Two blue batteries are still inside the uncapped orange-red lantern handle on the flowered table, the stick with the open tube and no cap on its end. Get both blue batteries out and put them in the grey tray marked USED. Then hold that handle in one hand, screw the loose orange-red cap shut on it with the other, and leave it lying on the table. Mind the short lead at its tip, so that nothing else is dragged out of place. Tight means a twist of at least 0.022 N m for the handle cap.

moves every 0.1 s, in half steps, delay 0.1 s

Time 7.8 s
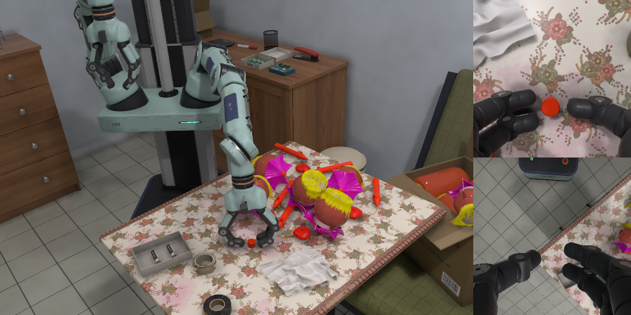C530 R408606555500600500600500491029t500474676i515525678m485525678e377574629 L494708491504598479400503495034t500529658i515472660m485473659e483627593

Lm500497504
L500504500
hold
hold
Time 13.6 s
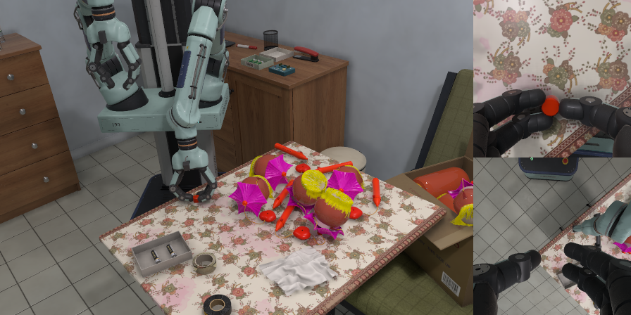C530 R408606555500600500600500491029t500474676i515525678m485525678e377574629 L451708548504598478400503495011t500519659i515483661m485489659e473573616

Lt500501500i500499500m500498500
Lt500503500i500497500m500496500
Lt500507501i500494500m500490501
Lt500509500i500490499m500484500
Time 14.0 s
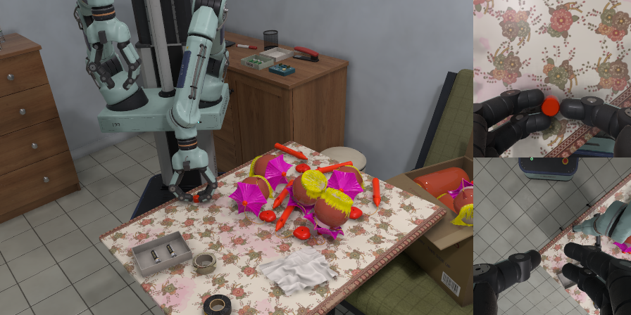C530 R408606555500600500600500491029t500474676i515525678m485525678e377574629 L451708548504598478400503495017t500522659i515480661m485486659e473573616

Lt500507500i500492499m500485501
Lt500504501i500496500m500487501
Lt500501500i500499500m500491501
Lm500494502
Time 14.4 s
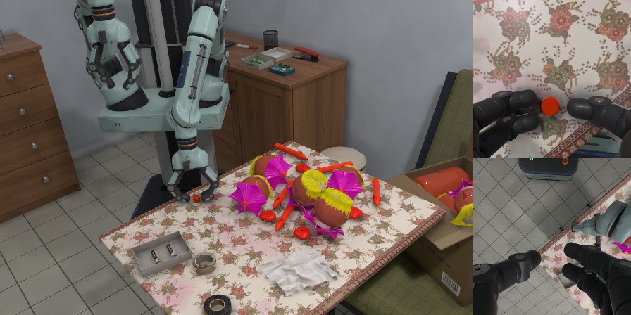C530 R408606555500600500600500491029t500474676i515525678m485525678e377574629 L451708548504598478400503495035t500529659i515473660m485471659e473573616

Lt500499499
L502500499t500501500i500498500m500496502
L502492499
L502480499
L504456499t500501500m500501500
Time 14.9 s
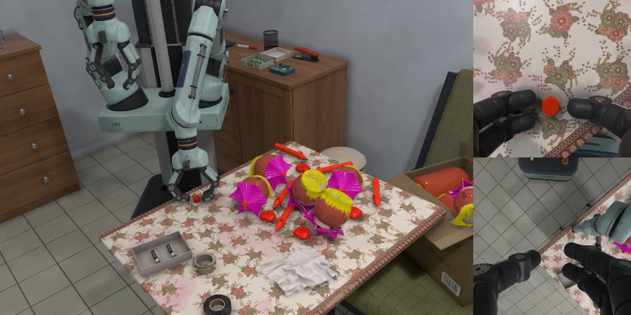C530 R408607555500600500600500491029t500474676i515525678m485525678e377574629 L451707548504598479400503495038t500530659i515471660m485467661e473572617

L510436500500502500500m500504500e531472531
L528426500500504500500m500505499
L551422499500506500500
L566420498500510500500
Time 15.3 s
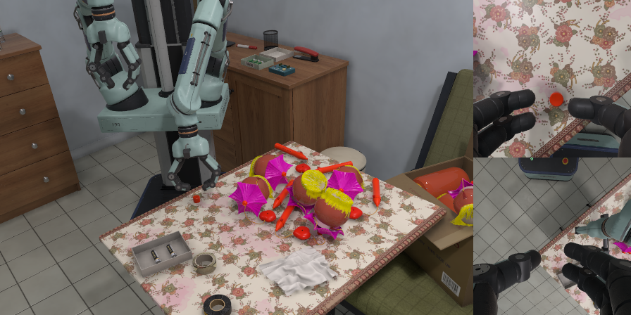C530 R408606555500600500600500491029t500474676i515525678m485525678e377574629 L456694548503597478400503497038t500530659i515471660m485470660e481565625

L571422498499510498500
L581430498499510498500
L587438498500512497500
L597452498500512497500
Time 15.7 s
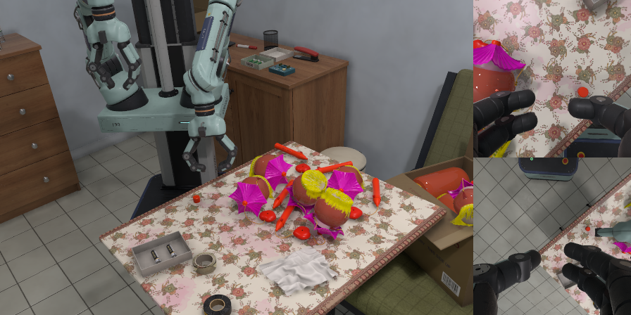C530 R408606555500600500600500491029t500474676i515525678m485525678e376574629 L472678547503597476400504504037t500530659i515471660m485471660e491560636

L601464497499514498500
L604478497499514498500
L607486497499514498500
L608490496499514498500
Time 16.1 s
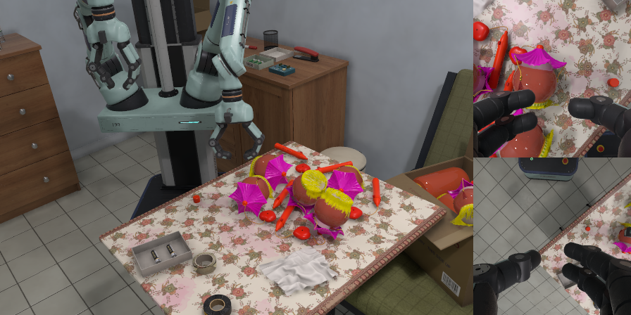C530 R408606555500600500600500491029t500474676i515525678m485525678e377574629 L493671547501597476401505514037t500530659i515471660m485471660e500560641

L608492496497514497500
L610494497497514497500e542518510
L608494499497514497500e543522508
L607494497499514498500e542522504
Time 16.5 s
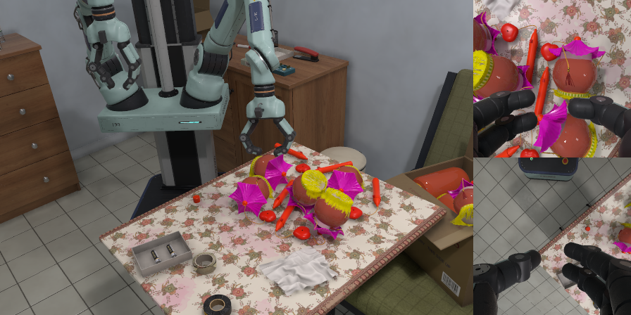C530 R408606555500600500600500491029t500474676i515525678m485525678e377574629 L517669546500597474403507525037t500530659i515471660m485471660e509564644

L608494496497514497500e538524499
L608494496497514497500e537528498
L607494497497514497500e539532497
L607492497497514497500
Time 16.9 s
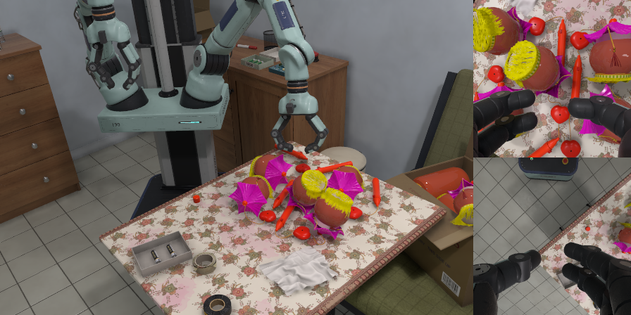C530 R408606555500600500600500491028t500474676i515525678m485525678e377574629 L540668545499596473407509535037t500530659i515471660m485471660e517570643

L608494499497514497500
L610494497499514498500
L608494496499514498500
L602494498497514497500
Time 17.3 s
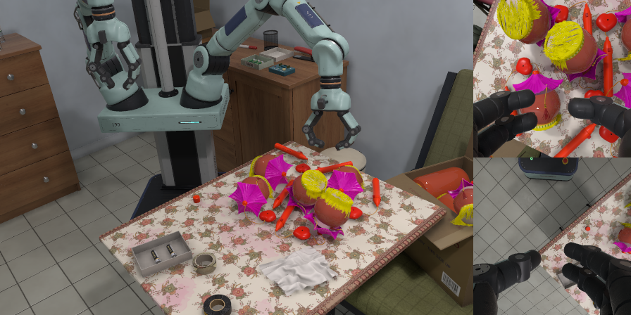C530 R408606555500600500600500491028t500474676i515525678m485525678e377574629 L563666545497596472411510545037t500530659i515471660m485471660e526580640

L595496499497512497500
L576496497497508497500
L551498496497506497500
L526498500
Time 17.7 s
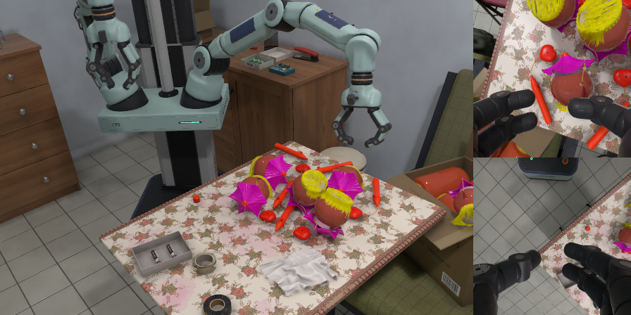C530 R408606555500600500600500491028t500474676i515525678m485525678e377574629 L581665544496596471415512552037t500530659i515471660m485471660e532592635

hold
hold
L500500500
Li500501500m500501500
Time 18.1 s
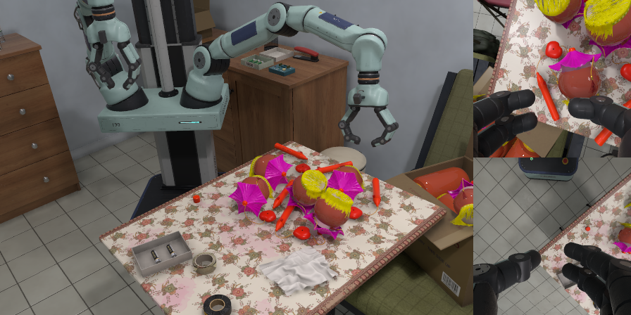C530 R408606555500600500600500491028t500474676i515525678m485525678e377574629 L583665544496596471416513552037t500530659i515471660m485471660e532592635

L507506502502498499500
L514516504503496500500t500498499i500502499m500502499
L525532508504492499500t500498500i500502500m500502500
L540548514506490498500t500498499i500502499
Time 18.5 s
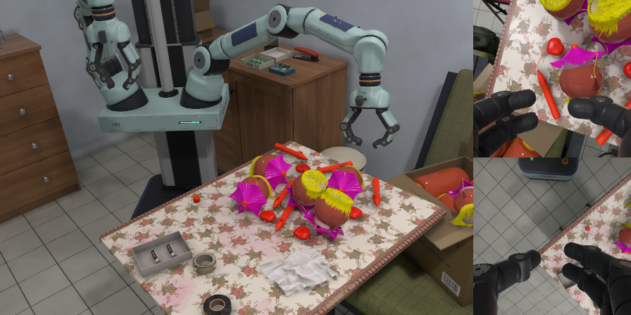C530 R408606555500600500600500491028t500474676i515525678m485525678e377574629 L586669545498596473414512550035t500529658i515472660m485472660e533595634

L547558516506488498500t500500501i500501500m500500501
L549564519507486496500
L545564517507484496500t500500501
L538562515507486499500
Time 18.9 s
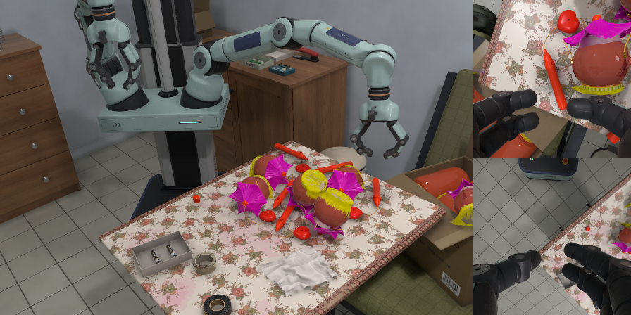C530 R408606555500600500600500491028t500474676i515525678m485525678e377574629 L596682549502597478410511542034t500529659i515473660m485473660e536606631

L523562515508492501500
L506562511508496504500
L492556509507498505500t500500499
L485552507508498506500
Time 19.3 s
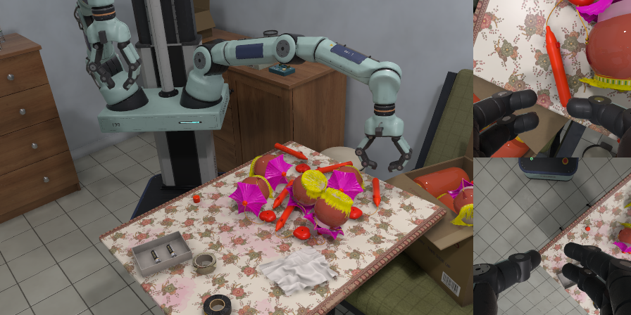C530 R408606555500600500600500491028t500474676i515525678m485525678e377574629 L598695552500599483408506538033t500529659i515473660m485473660e538617627

L487542506507500505500
L490528500504500502500
L496512501501500502500
hold
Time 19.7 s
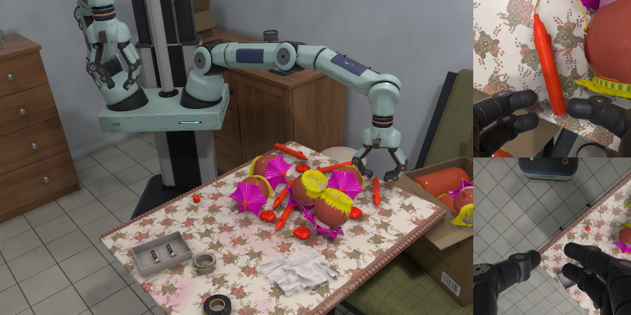C530 R408606555500600500600500491028t500474676i515525678m485525678e377574629 L596702552497599487408503538033t500529658i515473660m485473660e537622626

hold
hold
L498508501
L497516503
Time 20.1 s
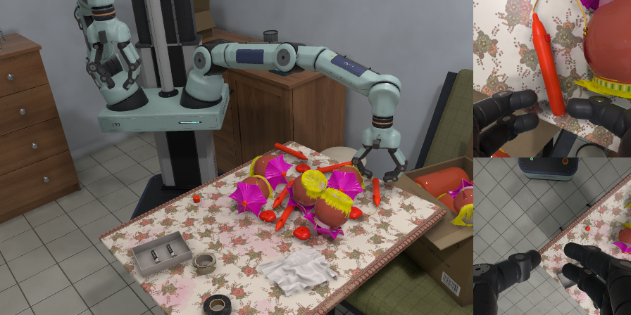C530 R408606555500600500600500491028t500474676i515525678m485525678e377574629 L596702553497599487408502538033t500529658i515473660m485473660e537622626

L497526503
L498526501
L506520498497504497500
L514510491495510494500
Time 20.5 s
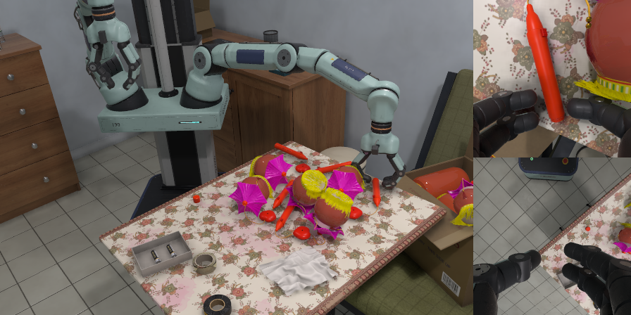C530 R408607555500600500600500491028t500474676i515525678m485525678e377574629 L596708553498599486408503539033t500529658i515473660m485473660e538623626

L518502490494512492500
L521498488491514492500
L524496488491514492500
L522498489491514492500
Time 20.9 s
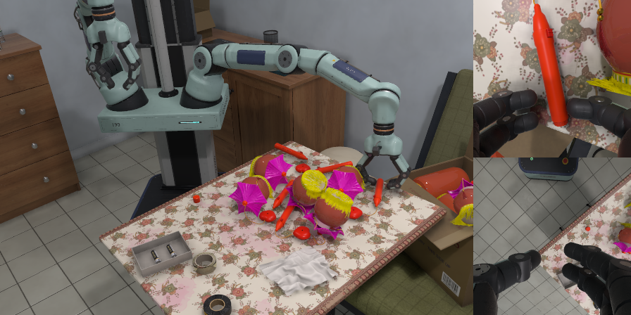C530 R408606555500600500600500491028t500474676i515525678m485525678e377574629 L601708550501598481413510548034t500529658i515473660m485473660e539625627

L517498486494512492500
L508498485495510494500t500498500i500501500m500502499
L496500485496506495500
L487500487t500497499i500502499m500503499
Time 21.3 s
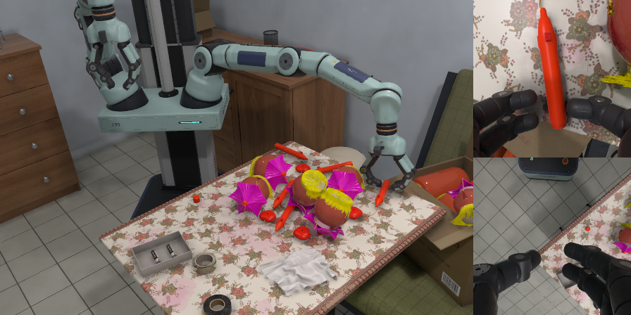C530 R408607555500600500600500491028t500474676i515525678m485525678e377574629 L603708547504597477417516553032t500528658i515474660m485474660e539626627

L484500490t500496499i500504499m500504499
L488500492t500501500i500500501m500500501
Lt500501501i500499501m500499501
L499498498
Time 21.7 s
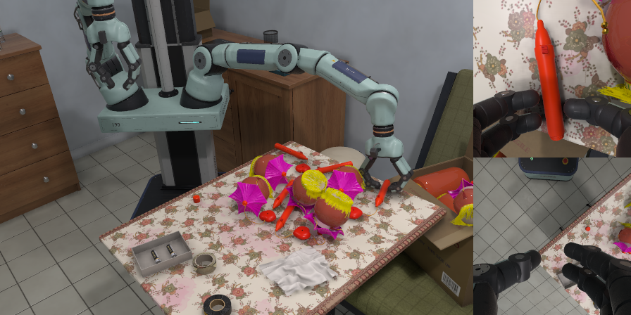C530 R408606555500600500600500491028t500474676i515525678m485525678e377574629 L600708545504597477417517553029t500527658i515475660m485475660e538623627

hold
hold
L498502501t500498500i500502500m500502500
L498504501i500501499
L500502500t500494498i500504498m500505498
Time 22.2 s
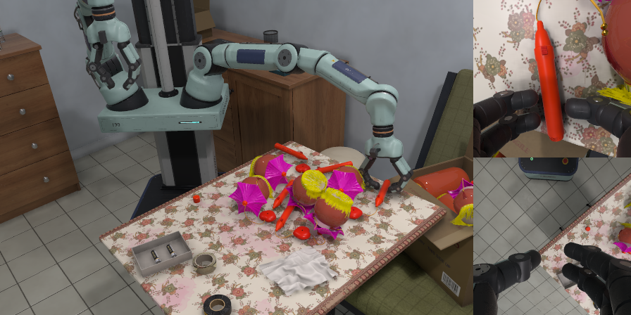C530 R408606555500600500600500491028t500474676i515525678m485525678e377574629 L600708546504597476417517553028t500526658i515475660m485476660e538623627

Lt500491496i500508497m500508497
Lt500488494i500510496m500510495
Lm500508497
Lt500492497i500507498m500507497
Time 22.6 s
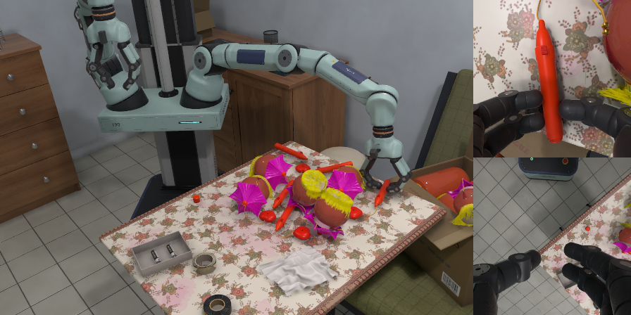C530 R408606555500600500600500491028t500474676i515525678m485525678e377574629 L600708545504597477417517553016t500519656i515480658m485481658e538624626

Li500508498m500507498
Lt500492497m500508498
Lt500491496i500509496m500509497
Lt500490496i500510496
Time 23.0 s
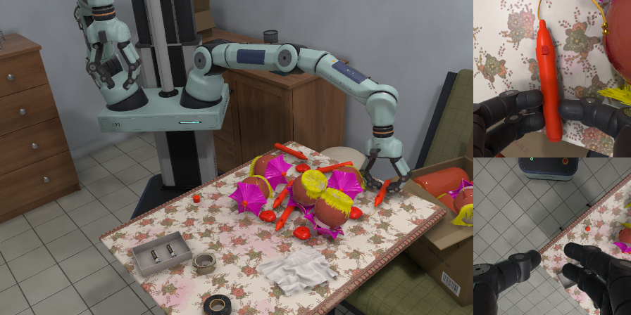C530 R408606555500600500600500491028t500474676i515525678m485525678e377574629 L600708545504597476417517553015t500518657i515481659m485482659e538624626

Lm500509496
hold
L500498500
L499496498498502501500
L499494493494506499500
L497490487489512496500
L495490481482518497500e517474527
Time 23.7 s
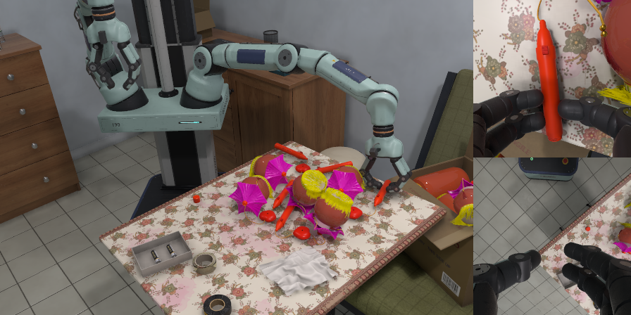C530 R408607555500600500600500491028t500474676i515525678m485525678e377574629 L600707544504596474419518555014t500518657i515481660m485482659e539621628

L494490474479520497500e522486533
L495492473476520499500e525498534
L493492472474520500500e526504531
L494492477471518506500e527514530
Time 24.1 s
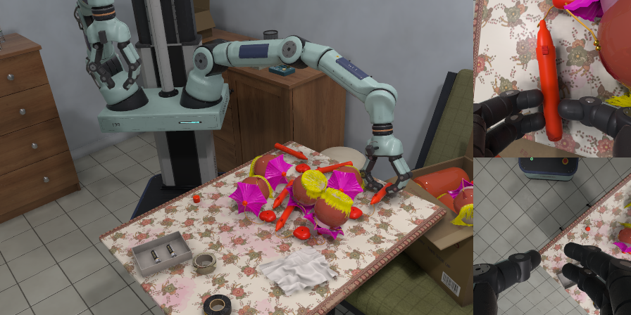C530 R408606555500600500600500491028t500474676i515525678m485525678e377574629 L599705539501591459428529563014t500518657i515481660m485482659e544620634

L495492478471514511500
L497492481470512514500
L496490480470510517500
L495490481471510519500
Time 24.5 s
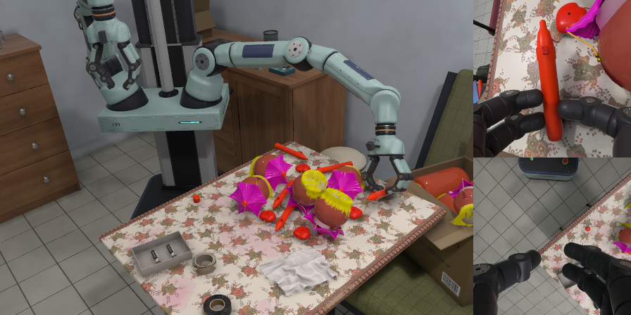C530 R408607555500600500600500491028t500474676i515525678m485525678e377574629 L597703533489581442432536563014t500518657i515481660m485482659e548628639

L493492482476508518500
L495494488480506514500
L495496491486504509500
hold
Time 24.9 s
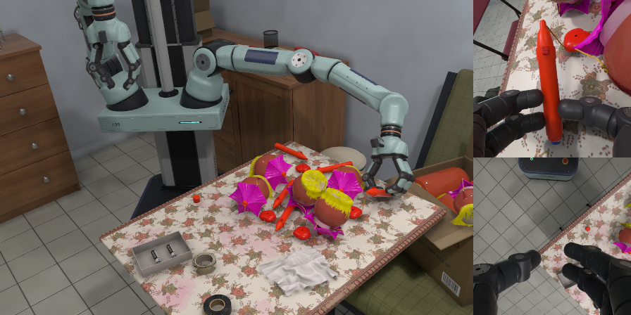C530 R408606555500600500600500491028t500474676i515525678m485525678e377574629 L596701530477569431431539561014t500518657i515481660m485482659e549637639

L499498498497500503500
hold
Li500511494
hold
